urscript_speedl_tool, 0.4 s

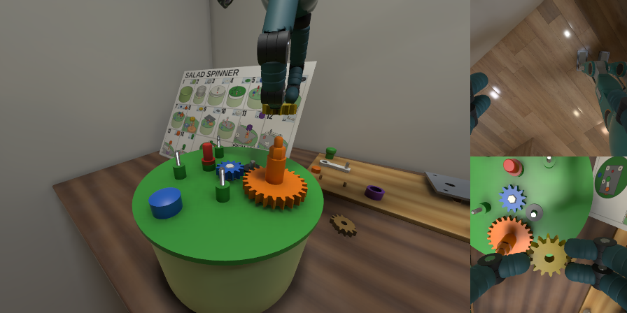R 50 21 191, 0 100 -1, 37 0 93, 28, tips 0 -24 130, 12 21 131, -12 21 130. L -437 -85 -72, -1 100 1, 97 1 23, 112, tips 0 65 146, 12 -64 147, -12 -64 147. Base. Head -14 24. Camera 217, 0 41 91, 100 0 0

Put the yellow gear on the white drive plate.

speedl(in_tool([0.053, -0.042, 0.119, 0.01, 0.00, 0.17]), a=5) # right
rq_move(229) # right
set_thumb([0.000, 0.000, 0.000]) # right
set_index([0.000, 0.000, 0.000]) # right
set_middle([0.000, 0.000, 0.000]) # right
speedl(in_tool([0.000, 0.000, 0.000, 0.00, 0.00, 0.00]), a=5) # left
rq_move(28) # left
set_thumb([0.000, 0.000, 0.000]) # left
set_index([0.000, 0.000, 0.000]) # left
set_middle([0.000, 0.000, 0.000]) # left
set_base([0.000, 0.000, 0.000])
set_head([0.00, 0.00])
